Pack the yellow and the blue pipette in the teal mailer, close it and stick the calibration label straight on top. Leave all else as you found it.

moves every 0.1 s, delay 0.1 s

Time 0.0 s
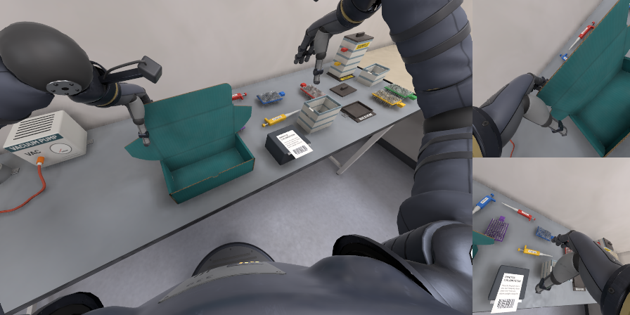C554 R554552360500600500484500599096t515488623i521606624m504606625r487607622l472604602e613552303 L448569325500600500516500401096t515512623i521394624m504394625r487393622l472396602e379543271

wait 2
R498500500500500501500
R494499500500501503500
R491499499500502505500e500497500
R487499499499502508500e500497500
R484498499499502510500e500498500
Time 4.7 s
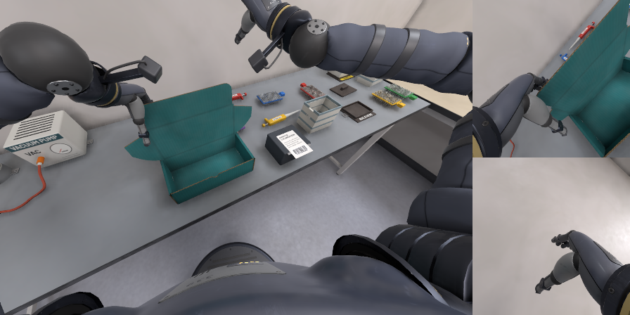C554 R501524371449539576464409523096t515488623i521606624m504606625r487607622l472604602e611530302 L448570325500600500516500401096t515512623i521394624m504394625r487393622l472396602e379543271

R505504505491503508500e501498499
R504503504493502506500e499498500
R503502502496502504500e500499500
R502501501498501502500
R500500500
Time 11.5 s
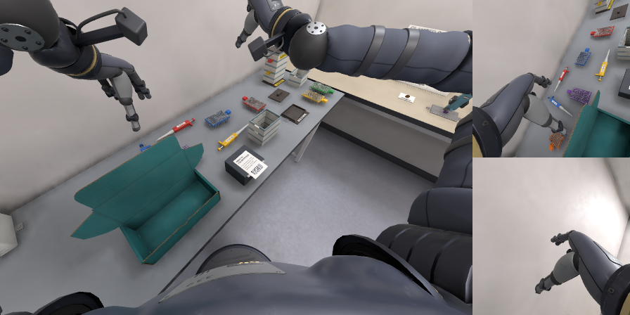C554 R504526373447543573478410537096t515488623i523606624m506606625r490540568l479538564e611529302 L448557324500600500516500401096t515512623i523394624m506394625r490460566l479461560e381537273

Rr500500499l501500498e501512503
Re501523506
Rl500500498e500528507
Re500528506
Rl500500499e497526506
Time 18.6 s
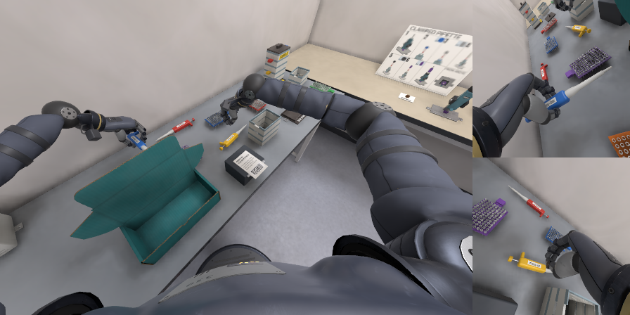C554 R498611374501600498434502575000t516545619i523554623m506554622r490541556l478542551e585563319 L407615353501600504437503422023t515474624i524437625m506436625r490459557l478458551e372566257

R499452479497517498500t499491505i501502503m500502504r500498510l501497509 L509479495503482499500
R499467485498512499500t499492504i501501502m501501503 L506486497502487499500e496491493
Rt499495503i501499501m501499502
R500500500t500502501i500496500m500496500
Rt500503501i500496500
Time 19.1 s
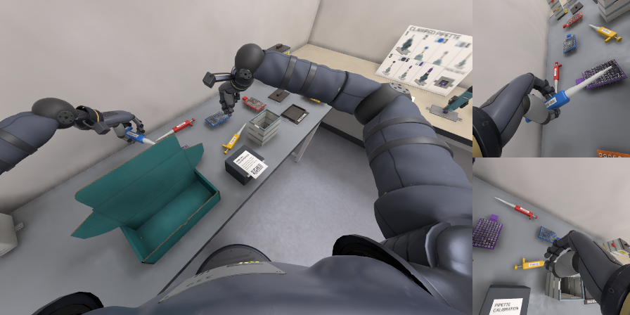C554 R498592366502600495453506588002t515538624i524555625m506554625r490540565l479539560e585554320 L411607351501600508459508409023t515474624i524437625m506436625r490458556l478458551e370562252

R501505502501497500500t500490500i500511500m500512500
R502515504503490499500t500481500i501523501m500518500
R503523507504486498500t500474500i501524501m500526500 L500499499
R503525509504485499500t500480500i500518500
R503525509504484499500i499510499m500513500
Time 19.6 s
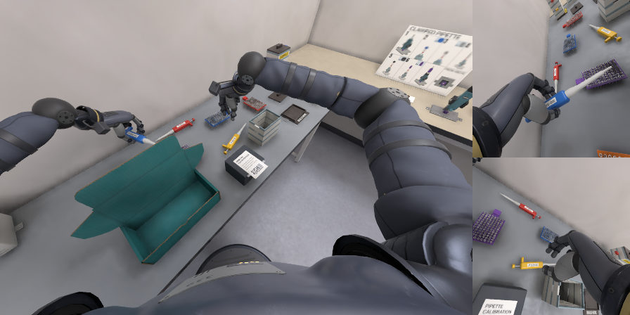C554 R499598368504600498443504582035t515522625i524573626m506570625r490540566l479539560e586557319 L411607351501600508458508409023t515474624i524437625m506436625r490458556l478458551e370562252

R503525508504484498500
R503525508504485498500
R504527508504485499500i500501500
R504531508504485499500m500501500
R503535507504486499500e499513498
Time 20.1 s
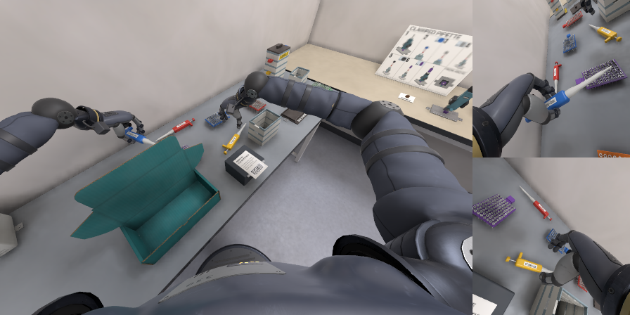C554 R501612373506600507421501562057t515510624i523583625m506583625r490540566l479539560e588564318 L411607351501600508458508409023t515474624i524437625m506436625r490458556l478458551e370562252

R502538505503489499500e497514498
R501539503502493499500e496516497 L500499500
R501530501
R501514500
hold
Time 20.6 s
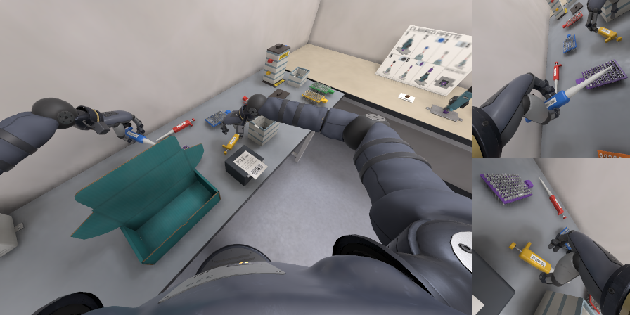C554 R502631375507599512412500547058t515510624i524583626m506583625r490540566l479539560e586572316 L411607351501600508458508409023t515474624i524437625m506436625r490458556l478458551e370562252

hold
hold
hold
R500509500t500505500i500496500m500496500
R500517499i500495500m500495500
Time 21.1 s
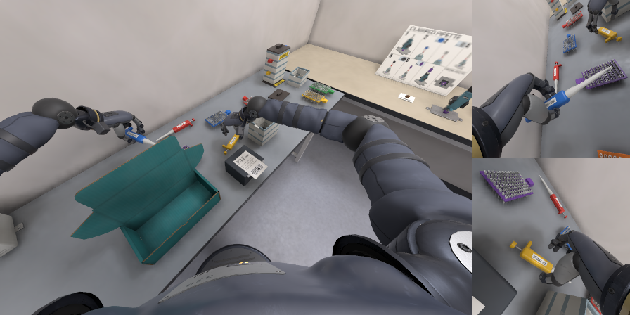C554 R502632376507599513412500547058t515510624i524583626m506583625r490540566l479539560e586572316 L411607351501600508458508409023t515474624i524437625m506436625r490458556l478458551e370562252

R500520499t500505500i500495500m500495500
R500518500t500504500i500495500m500495500
R500514500t500504500i500495500m500495500
R500510500t500504500i500495500m500495500
R500505500t500504500i500495500m500495500
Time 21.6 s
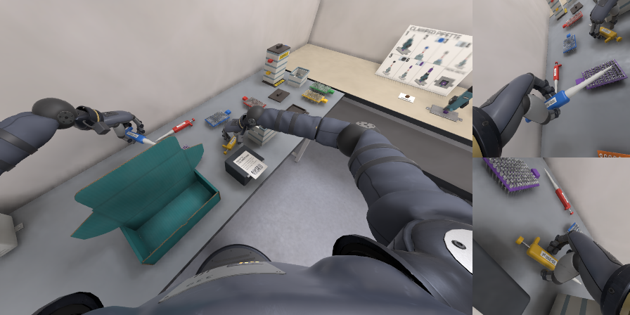C554 R502642375507599512412500547042t515518624i524575626m506575625r490540566l479539560e585577315 L411607351501600508458508409023t515474624i524437625m506436625r490458556l478458551e370562252

Rt500504500i500495500m500495500
Rt500504500i500494500m500495500
Rt500504500i500494500m500495500
Rt500504500i500494500m500495500
Rt499505500i500493500m500495500
